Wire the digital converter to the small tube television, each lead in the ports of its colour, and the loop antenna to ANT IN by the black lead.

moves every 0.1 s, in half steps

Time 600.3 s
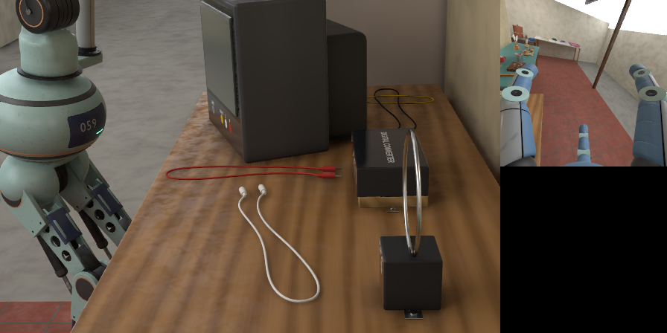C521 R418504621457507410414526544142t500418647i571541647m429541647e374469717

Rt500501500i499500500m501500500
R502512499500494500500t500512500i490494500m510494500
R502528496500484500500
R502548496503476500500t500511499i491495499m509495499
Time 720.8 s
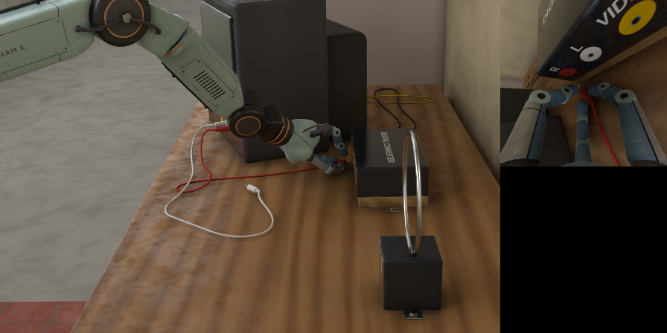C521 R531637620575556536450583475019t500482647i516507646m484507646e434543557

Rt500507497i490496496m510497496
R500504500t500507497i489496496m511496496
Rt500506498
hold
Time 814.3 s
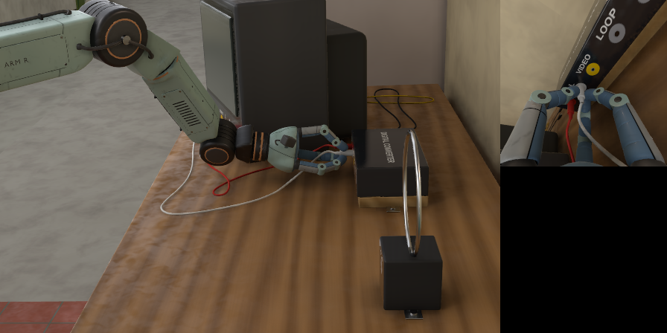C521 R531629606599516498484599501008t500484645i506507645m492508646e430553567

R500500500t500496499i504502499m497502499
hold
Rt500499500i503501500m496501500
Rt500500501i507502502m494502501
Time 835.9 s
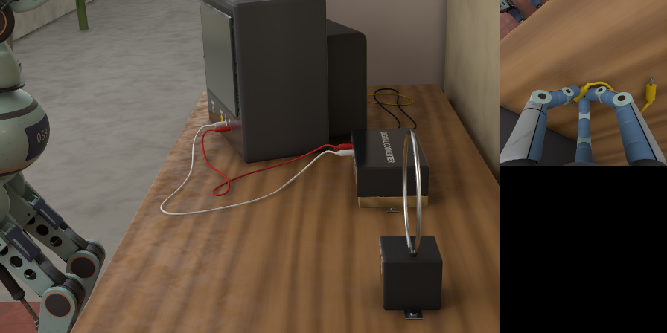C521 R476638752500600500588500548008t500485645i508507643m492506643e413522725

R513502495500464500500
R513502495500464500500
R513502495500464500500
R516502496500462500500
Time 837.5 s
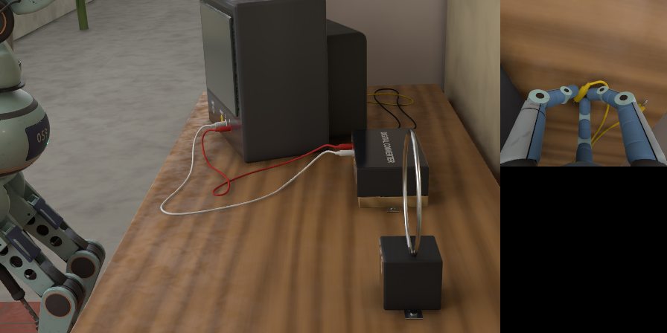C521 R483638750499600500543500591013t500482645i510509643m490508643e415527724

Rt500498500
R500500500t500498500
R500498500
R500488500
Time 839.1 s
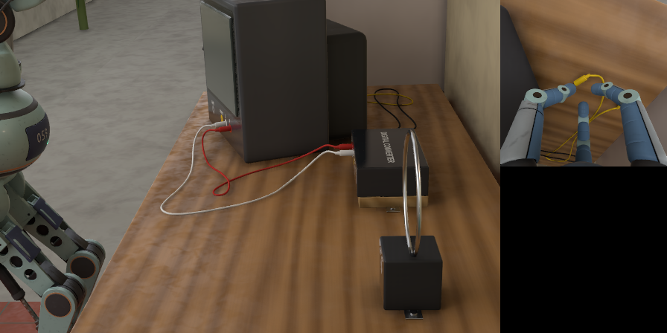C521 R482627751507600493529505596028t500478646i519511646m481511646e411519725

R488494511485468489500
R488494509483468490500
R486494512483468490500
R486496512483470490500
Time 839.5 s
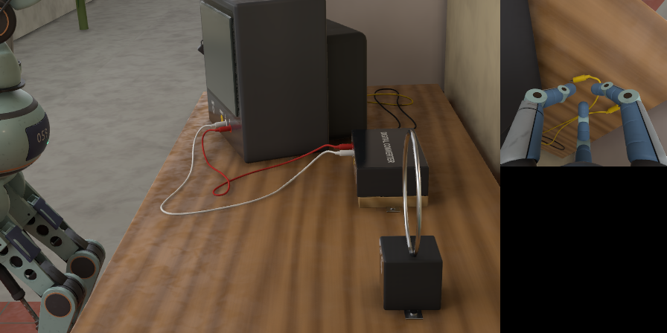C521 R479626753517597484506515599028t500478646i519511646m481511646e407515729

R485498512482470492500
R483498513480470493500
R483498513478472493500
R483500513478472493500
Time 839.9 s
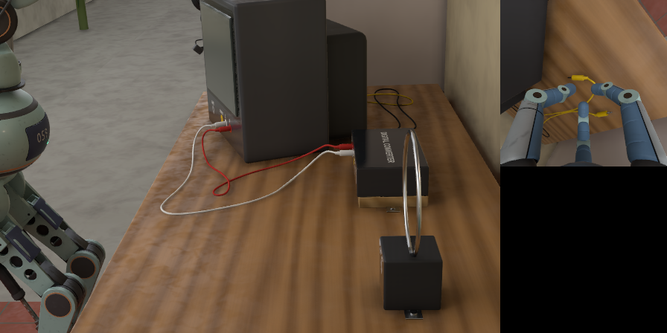C521 R476625756527593474486530594028t500478646i519511646m481511646e404512733

R483504513476472496500
R483506513474474496500
R485508512472476495500
R486508512472478495500
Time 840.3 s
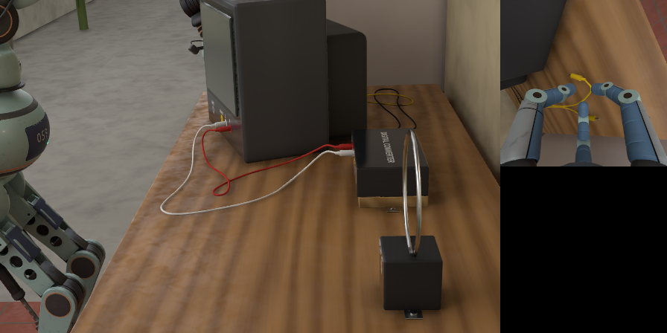C521 R473626758536586463470548582028t500478646i519511646m481511646e401513739

R488510511472478495500
R489510513470480495500
R491508513469482493500
R493510512467484492500
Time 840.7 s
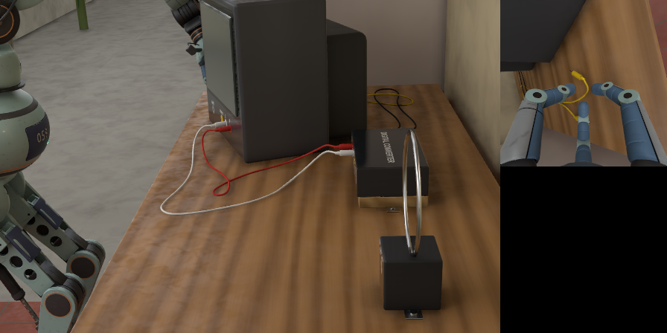C521 R471628760546574451462566564028t500478646i519511646m481511646e400518746

R493510512466486490500
R491510513466490490500
R491508513471492493500
R492506510478494493500
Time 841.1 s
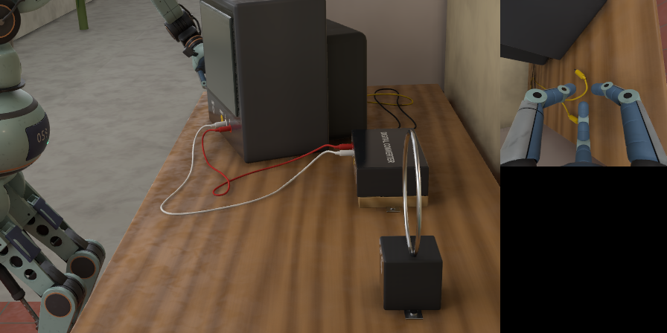C521 R469629762554559440462581545028t500478646i519511646m481511646e399527754

hold
R498502500496498499500
hold
R500500500500500500500
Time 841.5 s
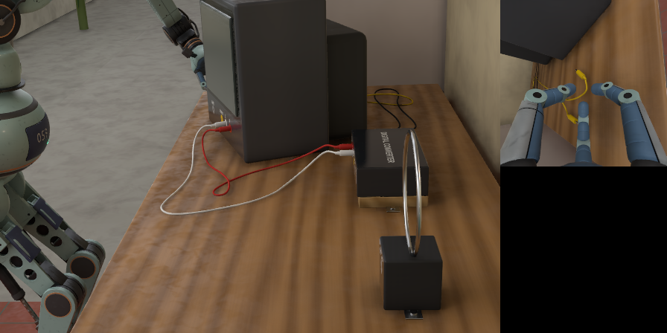C521 R469630763555556438463583541028t500478646i519511646m481511646e399529756

R503500497
R516502481500506500500
R529506462500512500500
R539510449500514500500
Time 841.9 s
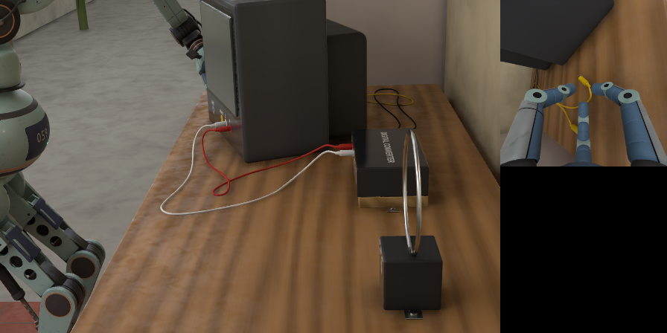C521 R473630757552556435465583543028t500478646i519511646m481511646e401531754

R539512449502514500500
R527516462502510500500
R517520477
R506522492
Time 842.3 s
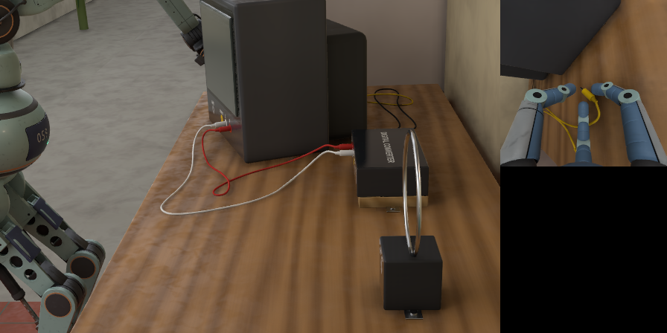C521 R478634750548556433468583546028t500478646i519511646m481511646e405535751

R501522498
R500514500
hold
R500502500500502500500
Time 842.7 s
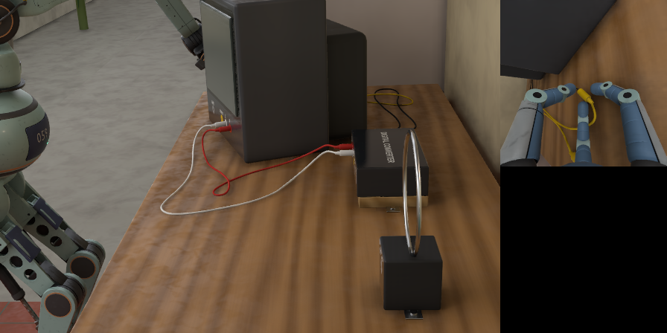C521 R479636750548556433468583546027t500478646i519510646m481510646e406537751

Rm500501501
Ri500502501
R500502500m500502501
R502506501i500503501
R505510503t500505500i495499500m506499500
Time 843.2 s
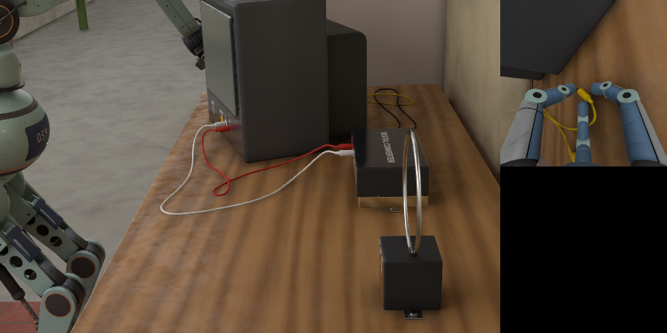C521 R479636750548556432468583546027t500478646i519509646m481510647e406538751

Rt500511500i490496500m510496500
R502506501t500507500i494500500m504499500
Rt500504498i494500498m506499498
Rt500506497i490497496m510496496
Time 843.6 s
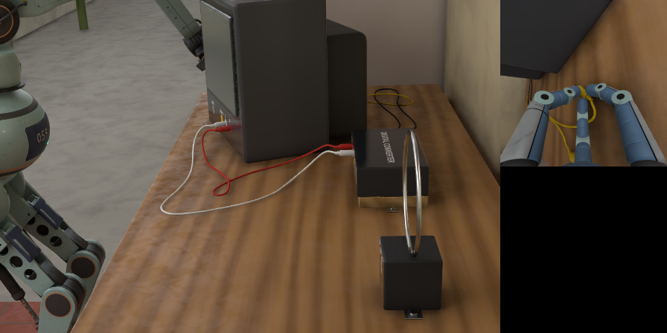C521 R479637750547556432468583546011t500486646i513505646m488505646e406539751

Rt500508496i488496494m512495494
hold
Rt500503499i489497495m511497495
Rt500498501i494500498m506500498
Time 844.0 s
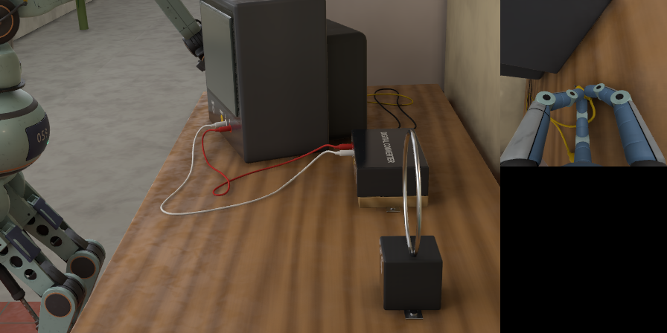C521 R479638750547556432468583546004t500493643i511503645m489503645e406539751

R500496500
R500490500t500499501i493500498
R500482500m507499497
R500476500
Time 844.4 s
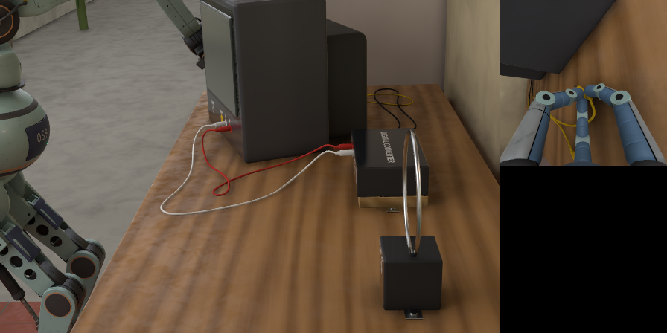C521 R479636750548556432468583546006t500491644i511504646m489503646e406537751

R500472500i493499497
R500470500
R500468500
R500472500
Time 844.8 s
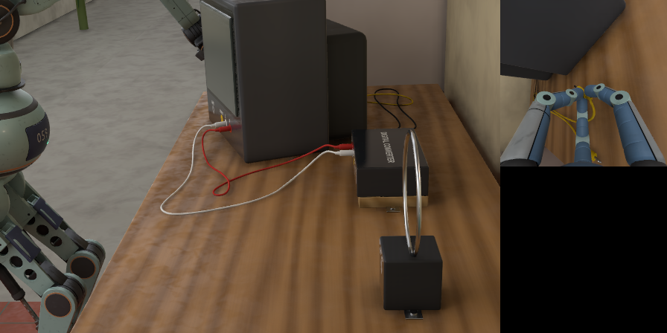C521 R479630750548556432468583546006t500491644i511503646m489503646e405532750

R500482500
hold
hold
hold
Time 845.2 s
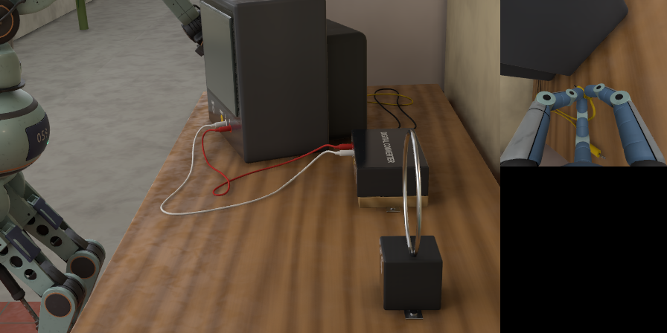C521 R479627750548556432468583546006t500491644i511503646m489503646e404531750

R492476500506496499500
R484452500514494498500
R466438496523490500500
R449438488532490502500
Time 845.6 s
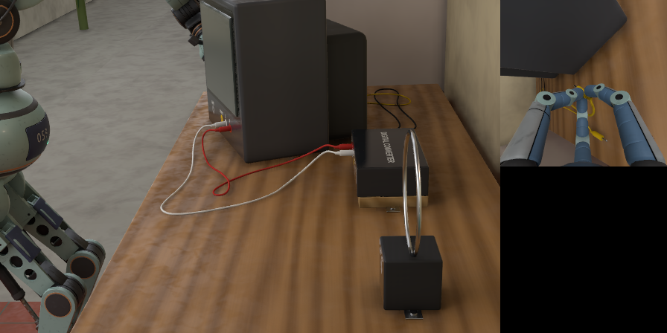C521 R474617750551564443466577554006t500491644i511503646m489503646e400518745

R434440478536490503500
R426446467536492505500
R419454457535494510500
R418460445532494512500
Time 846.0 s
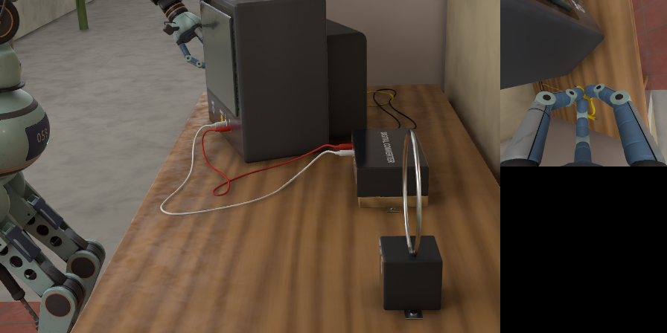C521 R458607743551578465459558570005t500491644i511503646m489503646e387493730

R424468431526494512500
R434472420521494511500
R448476408517494510500
R464482400511494510500
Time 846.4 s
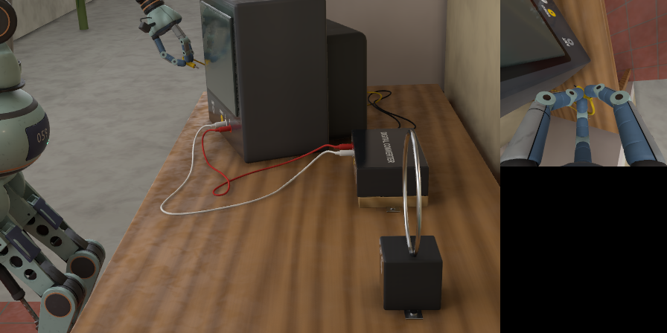C521 R445601725547586480451544575005t500491644i511503646m489503646e372478712

R482488395506490509500
R495492392502486508500
R508500393501482504500
R516506393500476502500
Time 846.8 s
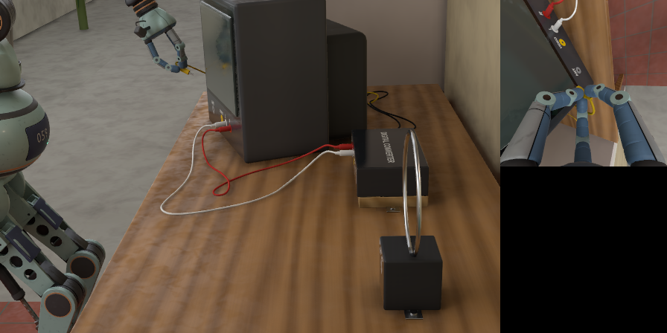C521 R445600702545588488441540570005t500491644i511503646m489503646e366474701

R522514401502472500500
R522522410505468497500
R519526423508466492500
R516524434509468487500
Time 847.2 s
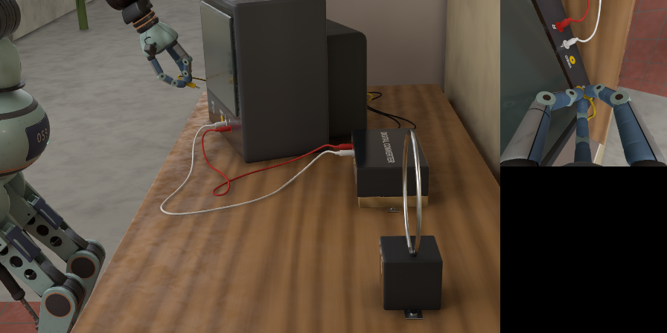C521 R449605685550587504427539556005t500491644i511503646m489503646e371477694

R512524443510470483500
R506528451510470481500
R499532457509472477500
R493534463510476473500
